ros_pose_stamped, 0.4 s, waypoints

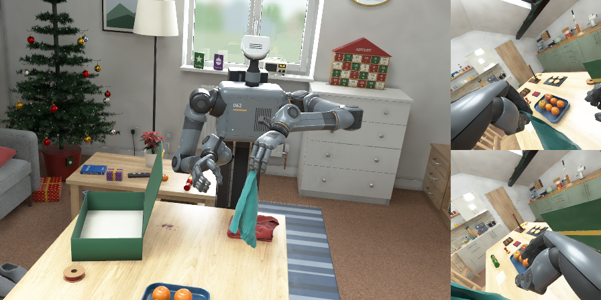R 602 -190 277, 81 42 -40, 46 -89 -1, 31, tips 17 23 124, 26 70 125, 6 71 124, -15 71 121. L 676 -60 370, 22 -27 -94, -81 49 -33, 0, tips 15 -46 120, 24 -54 124, 6 -55 124, -13 -49 121. Base. Camera 2046 -319 917, -94 11 -34, 9 99 7
right_pose: {position: {x: 0.6021, y: -0.1903, z: 0.2772}, orientation: {x: -0.814, y: -0.196, z: -0.531, w: 0.133}}
right_gripper: {position: 0.0308}
right_thumb: {thumb_x: 0.0170, thumb_y: 0.0233, thumb_z: 0.1237}
right_index: {index_x: 0.0257, index_y: 0.0704, index_z: 0.1247}
right_middle: {middle_x: 0.0056, middle_y: 0.0708, middle_z: 0.1245}
right_ring: {ring_x: -0.0147, ring_y: 0.0706, ring_z: 0.1213}
left_pose: {position: {x: 0.6757, y: -0.0600, z: 0.3698}, orientation: {x: -0.475, y: 0.862, z: -0.174, w: 0.034}}
left_gripper: {position: 0.0000}
left_thumb: {thumb_x: 0.0145, thumb_y: -0.0460, thumb_z: 0.1204}
left_index: {index_x: 0.0241, index_y: -0.0535, index_z: 0.1242}
left_middle: {middle_x: 0.0056, middle_y: -0.0555, middle_z: 0.1240}
left_ring: {ring_x: -0.0128, ring_y: -0.0493, ring_z: 0.1211}
base: {forward: 0.0000, left: 0.0000, turn_left: 0.000}

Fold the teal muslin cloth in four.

right_pose: {position: {x: 0.5844, y: -0.2011, z: 0.2637}, orientation: {x: -0.802, y: -0.194, z: -0.548, w: 0.136}}
right_gripper: {position: 0.0317}
right_thumb: {thumb_x: 0.0171, thumb_y: 0.0227, thumb_z: 0.1237}
right_index: {index_x: 0.0254, index_y: 0.0702, index_z: 0.1247}
right_middle: {middle_x: 0.0056, middle_y: 0.0711, middle_z: 0.1244}
right_ring: {ring_x: -0.0144, ring_y: 0.0699, ring_z: 0.1213}
left_pose: {position: {x: 0.6757, y: -0.0599, z: 0.3699}, orientation: {x: -0.475, y: 0.862, z: -0.174, w: 0.034}}
left_thumb: {thumb_x: 0.0200, thumb_y: -0.0664, thumb_z: 0.1097}
left_index: {index_x: 0.0231, index_y: -0.0379, index_z: 0.1170}
left_middle: {middle_x: 0.0056, middle_y: -0.0463, middle_z: 0.1198}
left_ring: {ring_x: -0.0129, ring_y: -0.0497, ring_z: 0.1211}
